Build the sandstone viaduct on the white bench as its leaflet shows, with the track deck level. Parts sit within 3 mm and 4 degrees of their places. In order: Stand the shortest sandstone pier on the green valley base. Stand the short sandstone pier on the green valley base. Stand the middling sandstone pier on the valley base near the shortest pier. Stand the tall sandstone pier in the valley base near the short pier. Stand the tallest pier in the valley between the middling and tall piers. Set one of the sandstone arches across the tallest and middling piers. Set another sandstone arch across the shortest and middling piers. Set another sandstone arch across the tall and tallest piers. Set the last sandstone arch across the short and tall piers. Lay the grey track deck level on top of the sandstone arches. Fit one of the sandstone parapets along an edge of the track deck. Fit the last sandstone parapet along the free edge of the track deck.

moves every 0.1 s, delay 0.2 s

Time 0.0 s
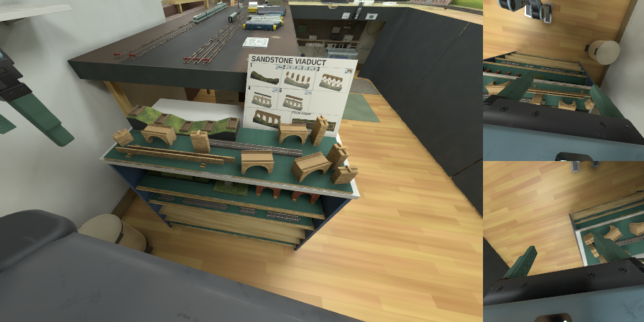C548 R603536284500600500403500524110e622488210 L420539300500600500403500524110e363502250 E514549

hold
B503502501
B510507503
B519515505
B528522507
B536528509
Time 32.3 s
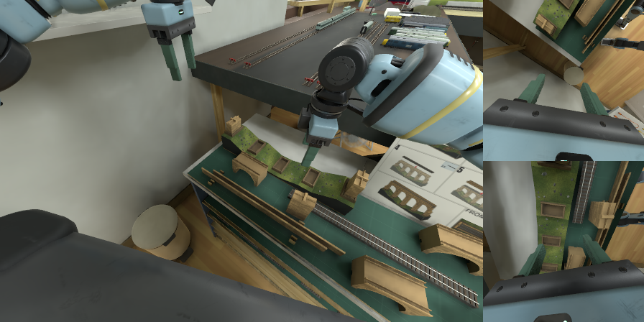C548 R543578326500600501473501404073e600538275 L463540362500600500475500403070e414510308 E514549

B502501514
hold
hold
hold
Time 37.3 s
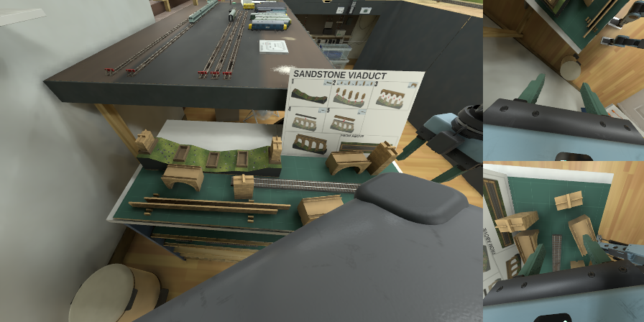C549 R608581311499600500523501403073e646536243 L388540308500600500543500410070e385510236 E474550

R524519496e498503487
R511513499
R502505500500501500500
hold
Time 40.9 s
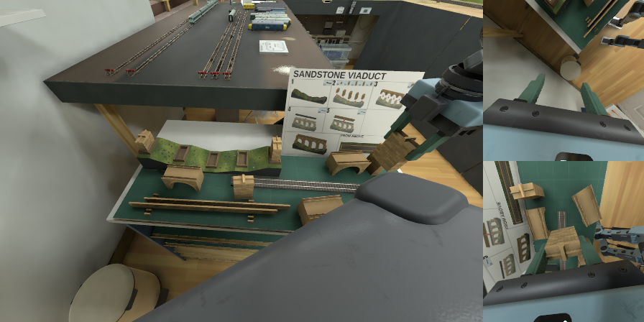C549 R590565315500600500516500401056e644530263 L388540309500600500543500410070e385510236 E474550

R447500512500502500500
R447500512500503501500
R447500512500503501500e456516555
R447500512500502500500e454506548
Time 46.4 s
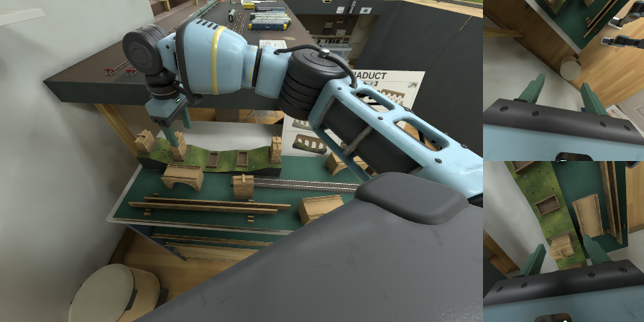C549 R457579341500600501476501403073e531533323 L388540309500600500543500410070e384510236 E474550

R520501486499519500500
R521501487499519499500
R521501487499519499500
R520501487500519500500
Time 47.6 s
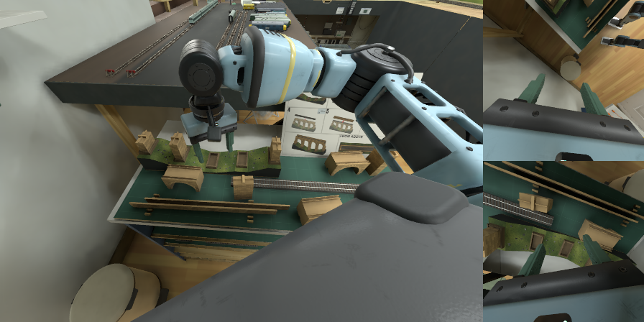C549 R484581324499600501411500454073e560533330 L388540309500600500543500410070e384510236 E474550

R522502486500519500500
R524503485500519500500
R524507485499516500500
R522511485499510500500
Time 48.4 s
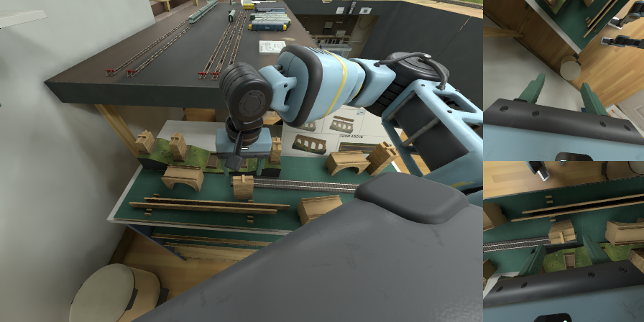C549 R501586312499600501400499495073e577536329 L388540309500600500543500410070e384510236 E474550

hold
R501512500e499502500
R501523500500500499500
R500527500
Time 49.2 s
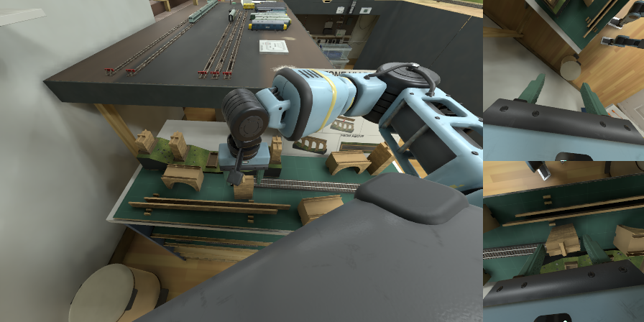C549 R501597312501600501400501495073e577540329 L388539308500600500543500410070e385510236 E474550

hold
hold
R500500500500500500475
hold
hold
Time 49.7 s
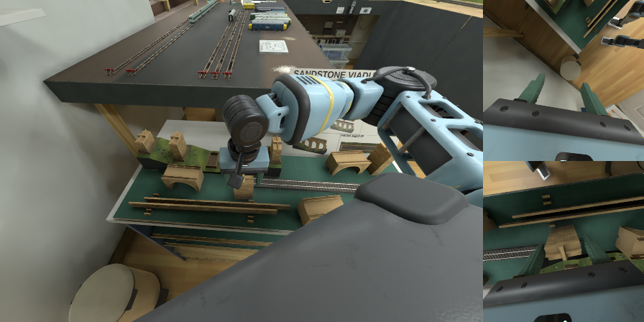C549 R501598312500600501400501495073e577541329 L388540308500600500543500410070e385510236 E474550

hold
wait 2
R500498500
R500494500
R500486500
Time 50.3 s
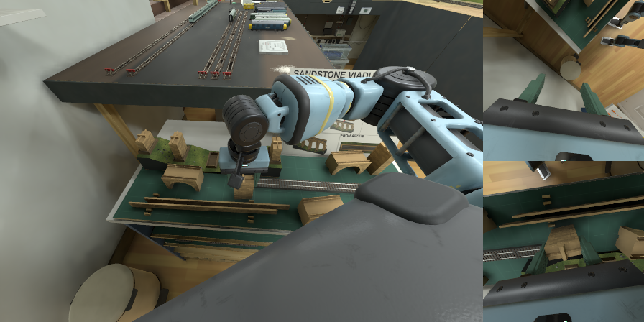C549 R501598312501600501400501495056e577541329 L388540308500600500543500410070e385510236 E474550

R500478500
R500469503500499500500
R500461507499496500500e501477498
R500463510500492500500e500479498
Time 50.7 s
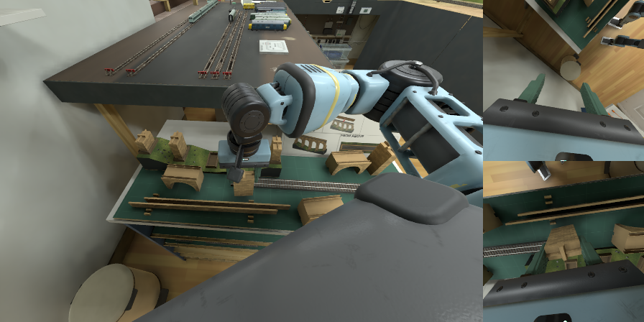C549 R501591312500600501400501494056e577539329 L388540308500600500543500410070e385510236 E474550

R499475511500487500500
R500489511500483500500
R500492512500482500500
R500495511500482500500
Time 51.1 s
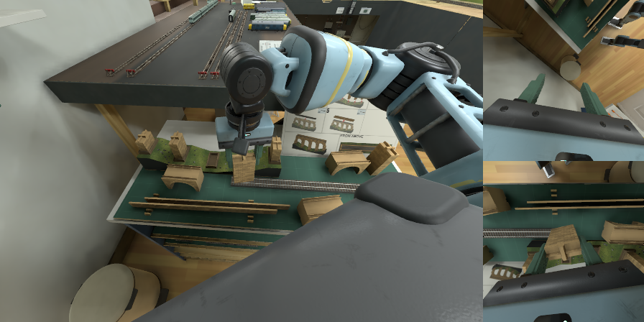C549 R501579316501600500402501480056e577532328 L388540309500600500543500410070e384510236 E474550

R500498511500482500500
R500500512500482500500
R500501513500482500500
R499501513501483500500
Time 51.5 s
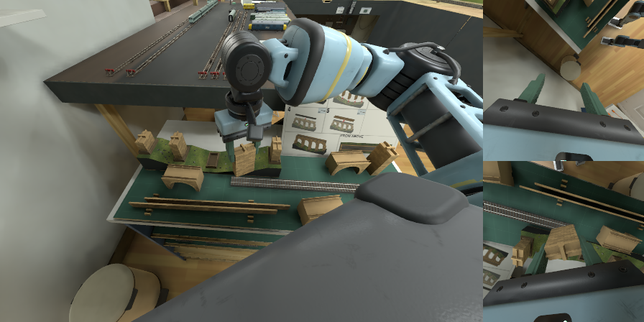C549 R501577321501600500411501454056e578532328 L388540309500600500543500410070e384510236 E474550

R499502512501483500500
R500503512500482500500e500500500
R500504512500482500500
R500503512500482500500
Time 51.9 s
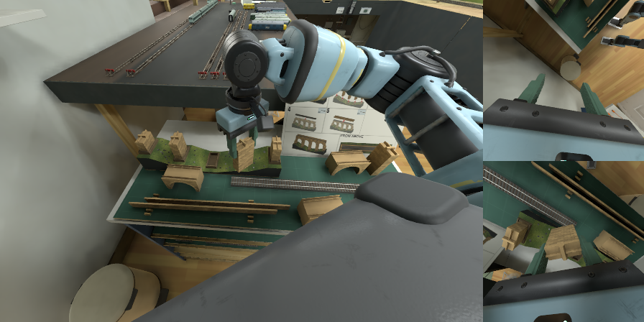C549 R501578327501600501426501432056e578534328 L388540309500600500543500410070e384510236 E474550

R500503511500482500500
R500504511500482500500
R499504512501482500500
R499504512501482500500
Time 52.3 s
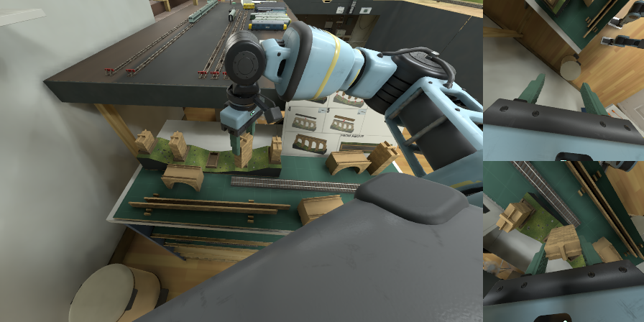C549 R501579332501600500447501415056e578534328 L388540308500600500543500410070e385510236 E474550

R500504511500482500500
R500504512500482500500
R500505513500482500500e500499500
R500508513500485500500e500500500
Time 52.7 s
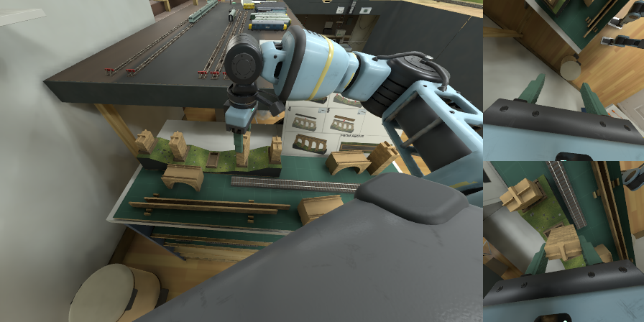C549 R501581337501600501472501404056e577536328 L388540309500600500543500410070e385510236 E474550

R500511515500488500500
R500511512500493500500
R500506506
hold
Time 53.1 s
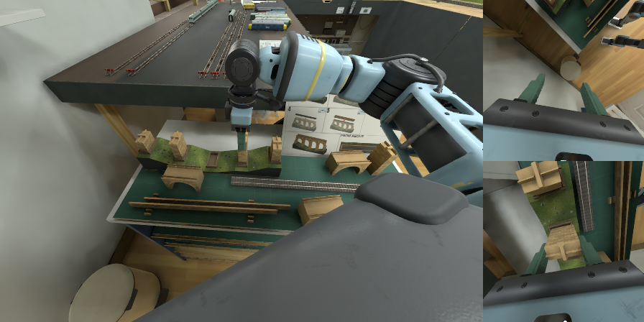C549 R501585342501600500491501400056e577537329 L388540309500600500543500410070e385510236 E474550

hold
hold
R500500500500499500500
R499502500
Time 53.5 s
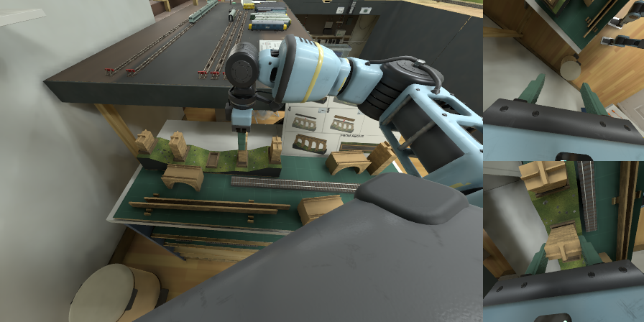C549 R501586344501600501493501400056e577538329 L388540309500600500543500410070e385510236 E474550

R499506500
R499509500
R499509500
R499507500
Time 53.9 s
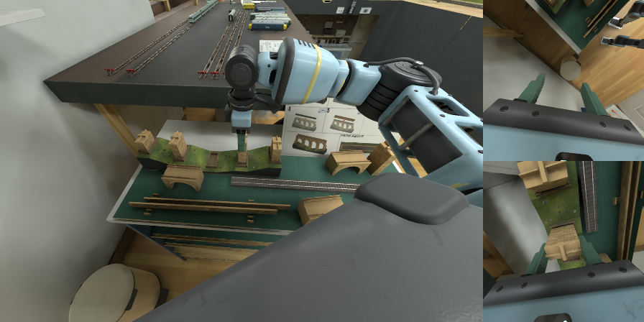C549 R501588344501600501494501400056e577539329 L388540309500600500543500410070e385510236 E474550

R500506500
R500505500
R500505500
R500504500
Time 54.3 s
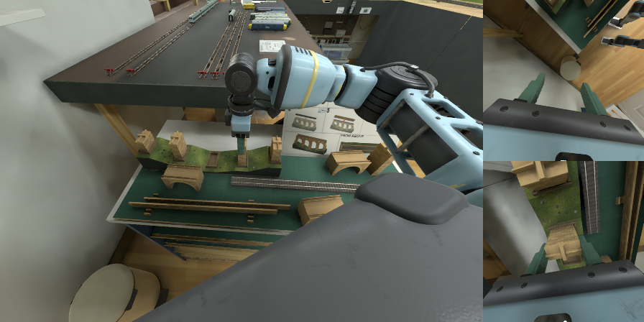C549 R500591344501600501494501400056e576540329 L388540309500600500543500410070e385510236 E474550

hold
hold
R500501500500500499514
hold
R500501500500500500500
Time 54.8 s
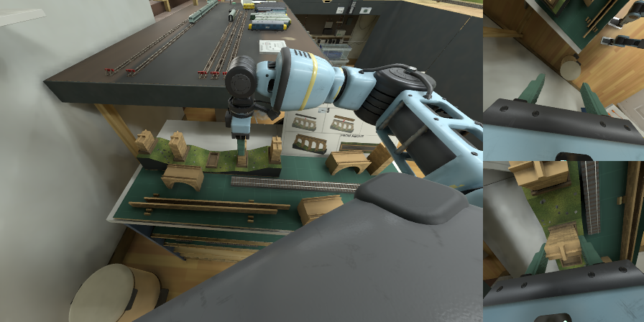C549 R500592344500600501494501400056e576541329 L388540309500600500543500410070e385510236 E474550

hold
R500496500
R500489500
R502479500
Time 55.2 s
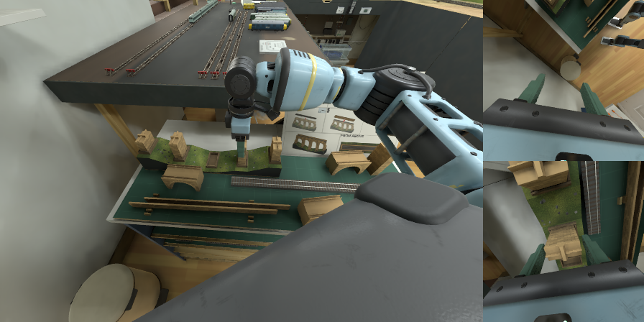C549 R500593344501600501494501400070e576541329 L388540309500600500543500410070e385510236 E474550

R506469500
R519468500
R538479498500499500500e537489491
R551491497500498501503
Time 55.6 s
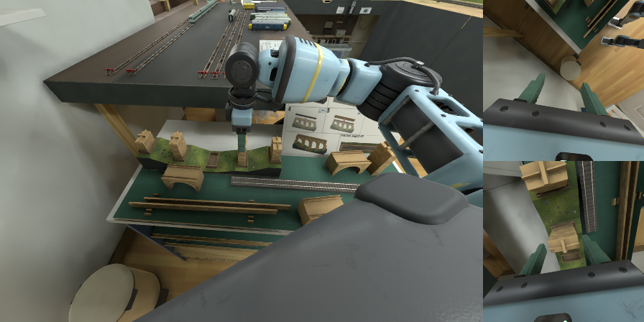C549 R501584344501600501494501400070e577538328 L388540308500600500543500410070e385510236 E474550

R555498497
R555501497499498500500
R555501497
R555502497500498499500
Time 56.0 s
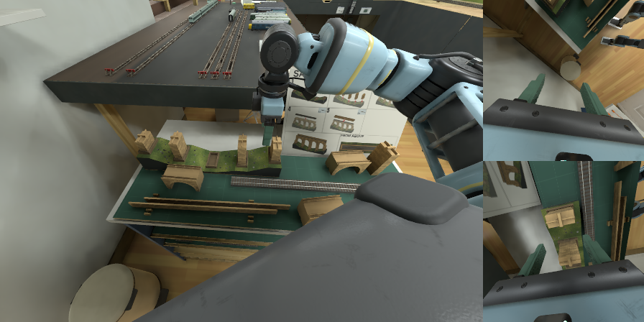C549 R521578343500600501496501400073e595536323 L388540308500600500543500410070e384510236 E474550

R554502497500497500500
R554502497500497500500
R555502498500498500500
R555501498500498499500
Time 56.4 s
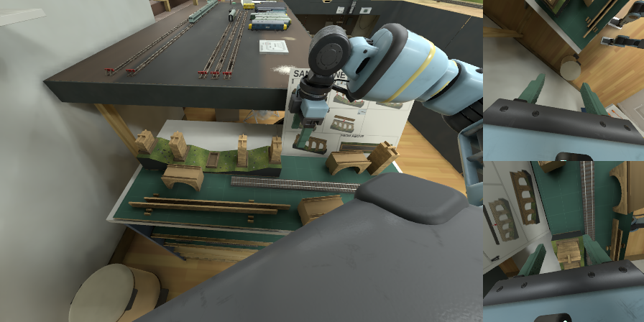C549 R544579341500600501499501400073e615538311 L388540308500600500543500410070e385510236 E474550

R554501497500498499500
R554502497500498500500
R554502498500498500500
R555501498500498500500
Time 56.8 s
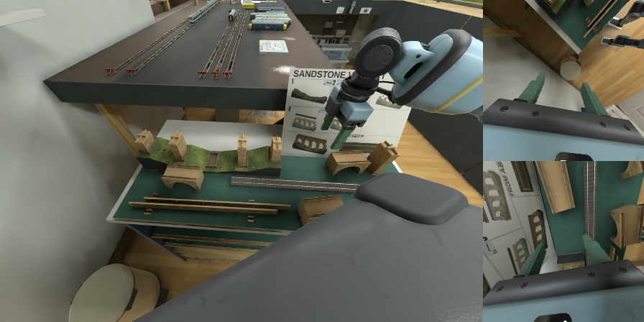C549 R568580340500600501503501400073e630539295 L388540308500600500543500410070e385510236 E474550

R554502497500498500500e518502465
R554502497500498500500e514505468
R554501497500498499500
R549501498
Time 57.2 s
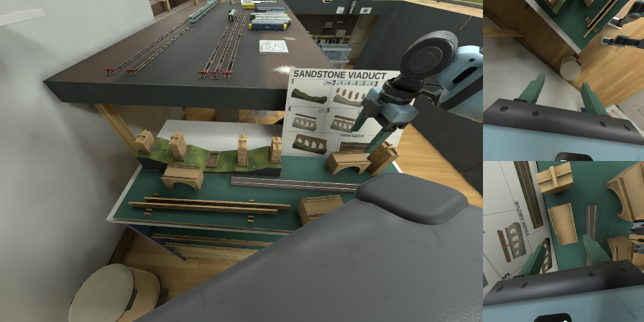C549 R592581339499600500506500400073e640539279 L388540308500600500543500410070e385510236 E474550

R540501498
R526501499
R511501500500500500500
hold
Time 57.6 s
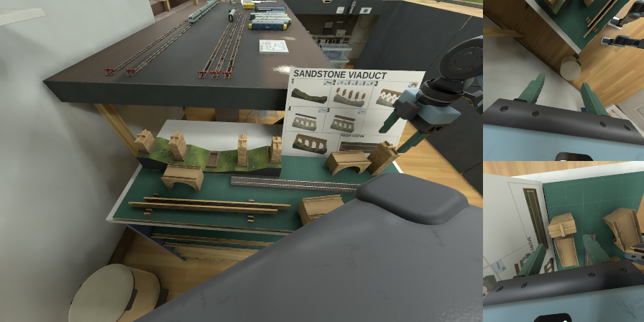C549 R612581338500600500508500400073e643540268 L388539308500600500543500410070e385510236 E474550

R499500500
hold
hold
R500512500500499500500
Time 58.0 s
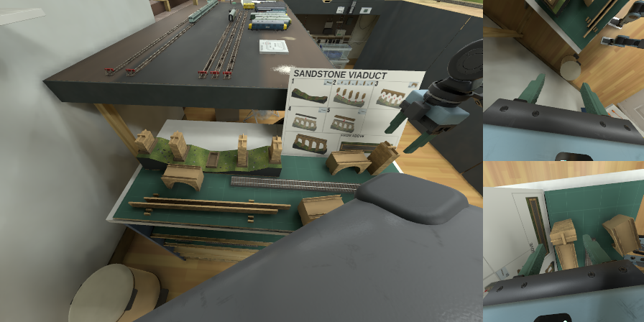C549 R615581338499600500508500400073e644540266 L388539308500600500543500410070e385510236 E474550

R500523501
R500528500
R500526500e501502497
R500518500e501503497
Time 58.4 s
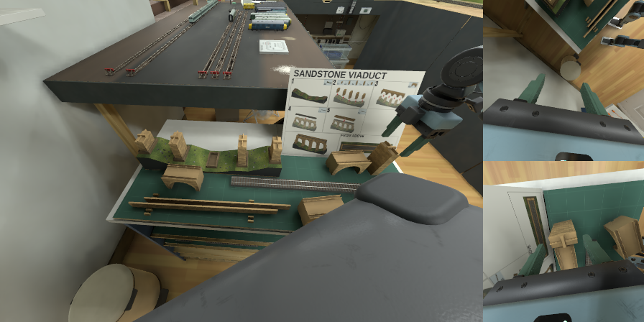C549 R615586338500600500509500400073e644540266 L388539308500600500543500410070e385510236 E474550

R500510500e500501500
Re500500500
R500501500
hold
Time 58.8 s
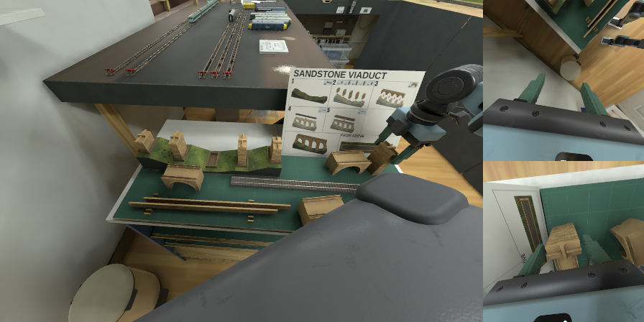C549 R615594338500600500509500400073e644540266 L388539308500600500543500410070e385510236 E474550

R500500500500500500475
hold
hold
hold
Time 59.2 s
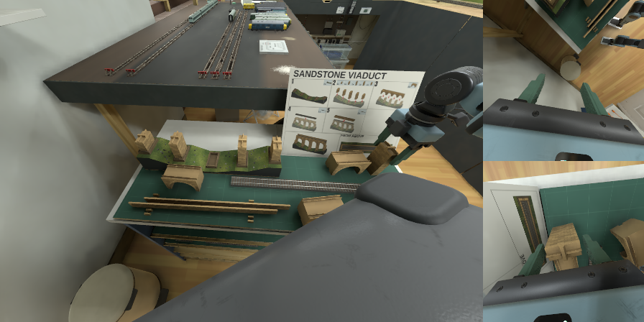C549 R615595338500600500509500400072e644541266 L388540308500600500543500410070e385510236 E474550

R500499500
R500495500
R500489500
R500480500
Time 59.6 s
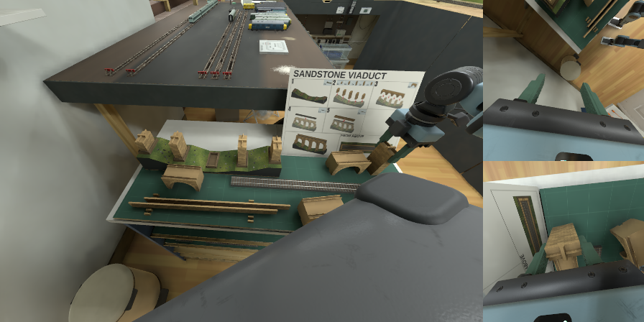C549 R615595338500600500509500400056e644541266 L388540308500600500543500410070e385510236 E474550

R499469500
R497457500
R492450501e497500512
R481451501500501500500e494501521
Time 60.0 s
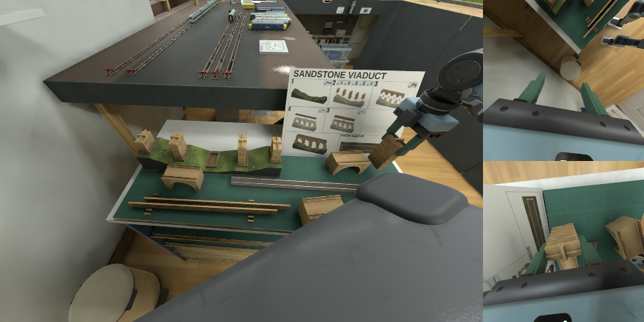C549 R615584338500600500509500400056e644540266 L388540308500600500543500410070e385510236 E474550

R468457502
R456470503500501500500
R448482503500502500500
R444491503
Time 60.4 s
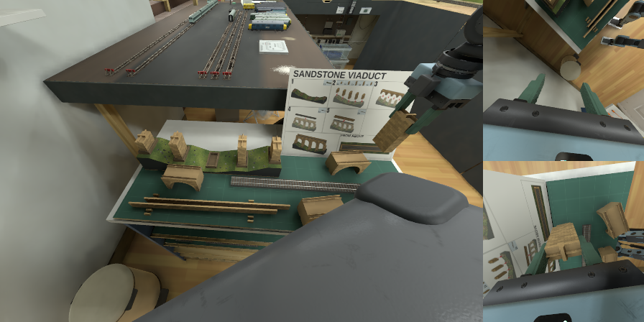C549 R605564339500600501507501400056e641540274 L388540309500600500543500410070e384510236 E474550

R444496503500501500500
R444498503499501501500
R444498503500502501500
R443497503500502500500
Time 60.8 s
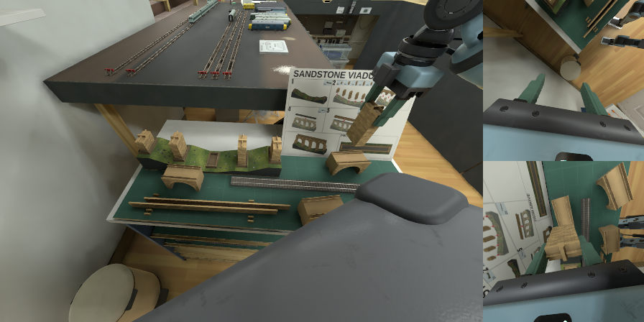C549 R584561340500600501505501400056e634537289 L388540309500600500543500410070e385510236 E474550

R443497503e468492536 Le500500500
R444498503500501500500e465491533
R444497503500502501500e462492532
R443498503500502501500e458492531
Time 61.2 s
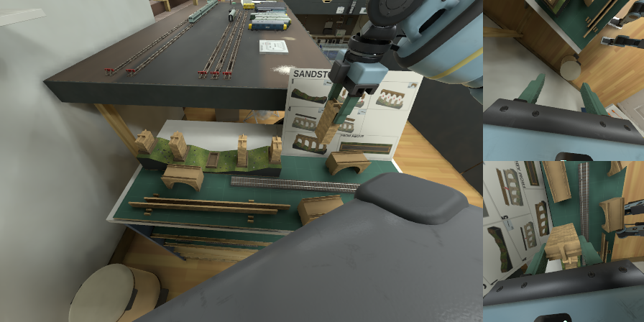C549 R557560341500600500503500400056e622535305 L388540308500600500543500410070e385510236 E474550

R443498503500502500500e458486526 Le500500500
R443498503e455484523
R444497503500501500500e454483519
R444497503500502500500e454481515
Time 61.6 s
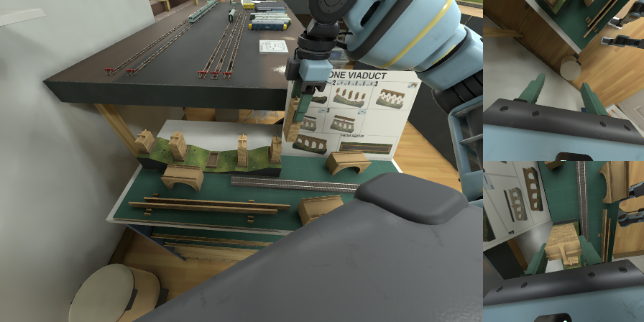C550 R532559342500600500500500400056e604530318 L388540308500600500543500410070e385510236 E474550

R444497503e450484513
R443497503501501501500
R444499503501501501500
R444501503500502500500
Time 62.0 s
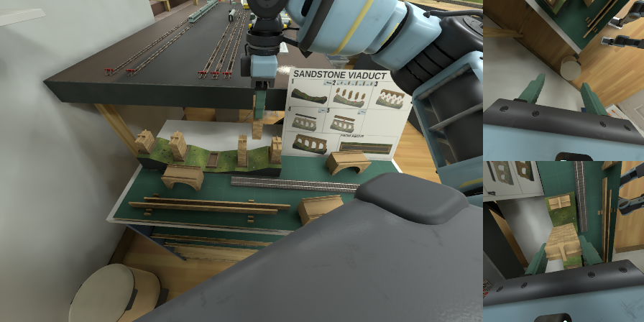C549 R508558344501600500498500400056e583523325 L388539309500600500543500410070e385510236 E474550

R445507503500502500500
R450520503e454503499
R459532502501501500500
R474543502
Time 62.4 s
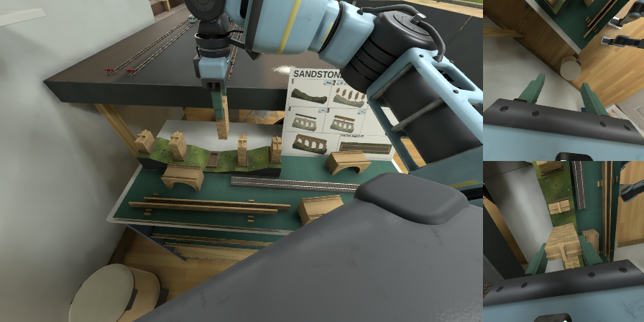C549 R484560345501600500495500400056e560522328 L388540308500600500543500410070e385510236 E474550

R487550501500501501500
R496546501
R500535500
R500519500
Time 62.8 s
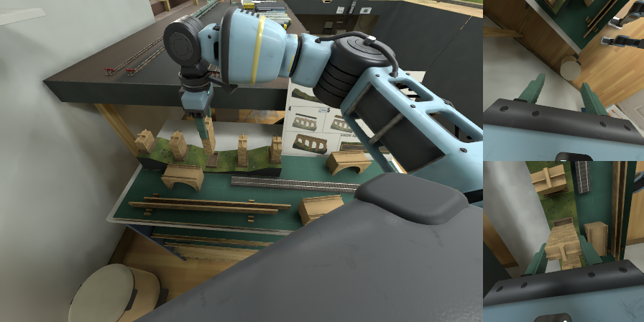C549 R474576345501600501494501400056e549529328 L388539308500600500543500410070e385510236 E474550

hold
hold
hold
R501503500
R501508499
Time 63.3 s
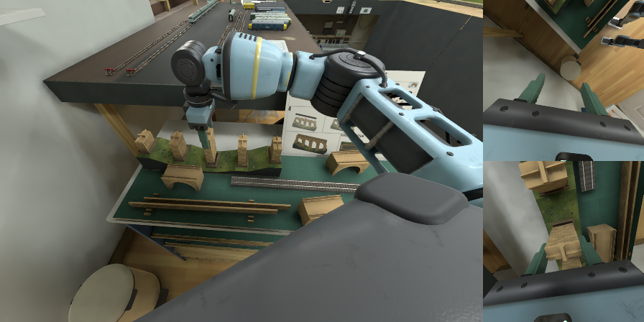C549 R474586345500600501494501400056e549535329 L388539308500600500543500410070e385510236 E474550

R501509499e502501500
R500507500
R500506500
R500507500
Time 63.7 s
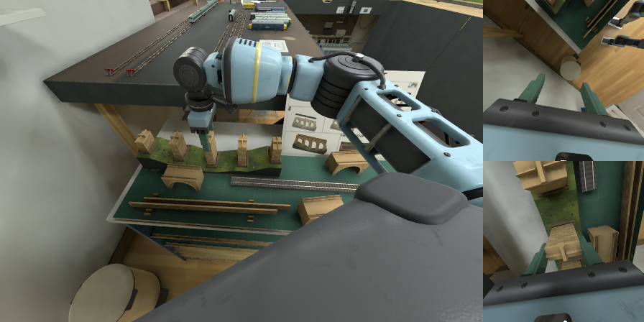C550 R474589345500600501494501400056e550536329 L388540308500600500543500410070e385510236 E474550

R500505500
R500504500
hold
hold
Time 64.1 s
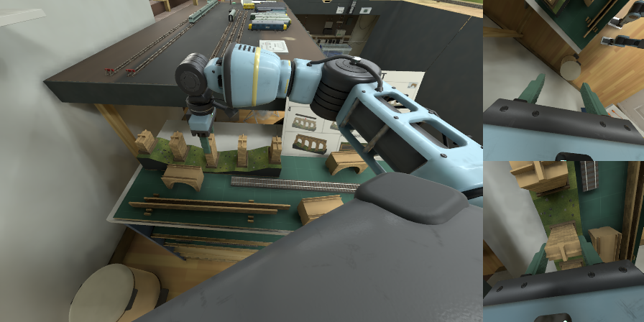C549 R474592345500600501494501400056e550537329 L388540309500600500543500410070e385510236 E474550

R500501500500500500514
hold
hold
hold
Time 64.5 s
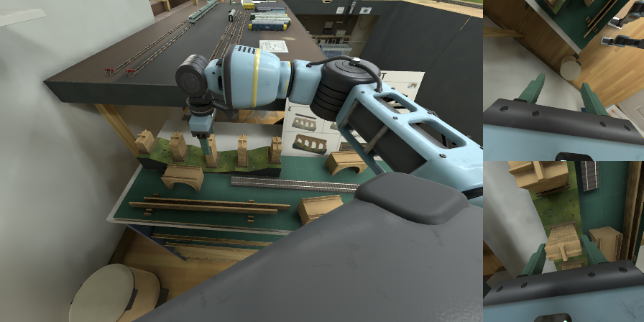C549 R474593345500600501494501400070e550537329 L388540309500600500543500410070e385510236 E474550

R500498500
R500493500
R501485500
R504474500
R511467499
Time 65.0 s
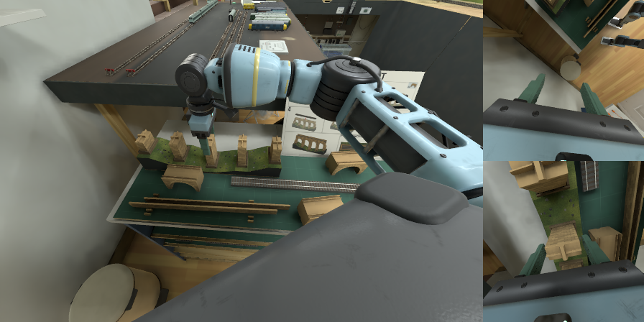C549 R474591345500600501494501400070e550537329 L388540309500600500543500410070e385510236 E474550

R528473498e527486502
R545485498500499500503e545490502
R554494497
R554497497499498500500
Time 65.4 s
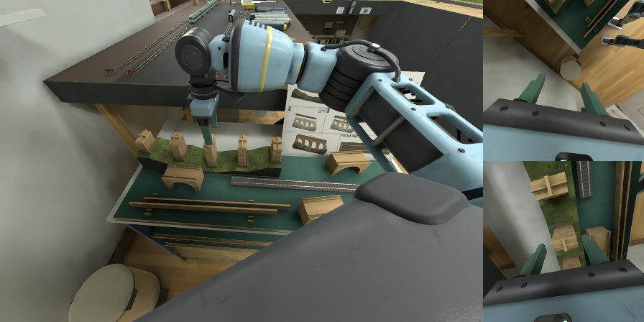C549 R477581345500600501494501400070e556531329 L388540309500600500543500410070e385510236 E474550

R554501497
R554500497500498500500
R554500497500498500500
R554500497500498500500e548501483
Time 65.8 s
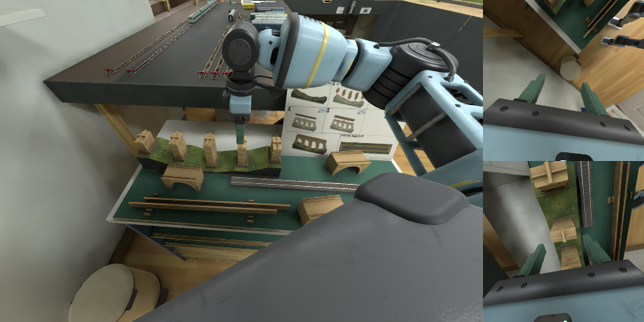C549 R503578344500600501496501400073e579532328 L388540308500600500543500410070e385510236 E474550

R554500497e549502479
R554500496500498500500e546502476
R554501496499498499500
R554500497499498499500
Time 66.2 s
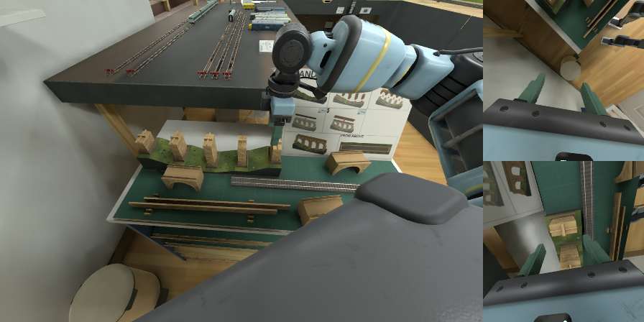C549 R526578343499600501499501400073e601533320 L388540309500600500543500410070e385510236 E474550

R554501497500498500500
R553500497500498500500
R553500497500498500500
R554501497500498499500
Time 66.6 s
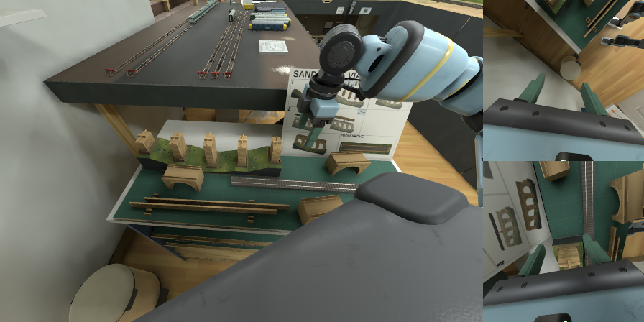C549 R549579341499600501502501400073e619536307 L388540309500600500543500410070e384510236 E474550

R554503497500498499500
R552508497
R548518497500499500500
R541527498500499500500e517507470
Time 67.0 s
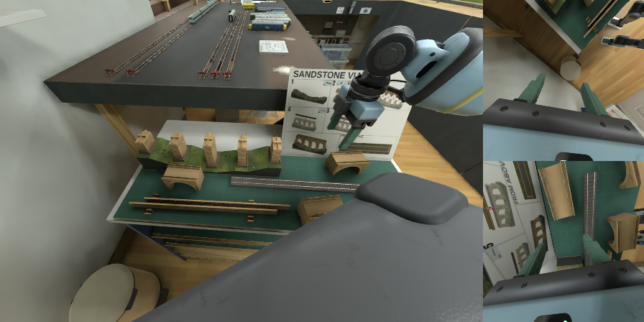C549 R570579340499600501505501400073e633539292 L388540309500600500543500410070e384510236 E474550

R527531499e510506480
R512528500e505503490
R503516500e502501497
hold
